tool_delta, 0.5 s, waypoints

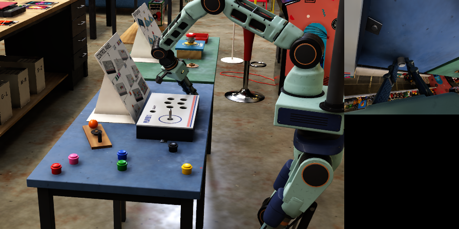R 96 688 2084, 49 78 39, -65 2 76, 26. Base. Camera 1579, 1 36 93, 100 -2 0

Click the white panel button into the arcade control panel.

R505500506501493504515 B500500500
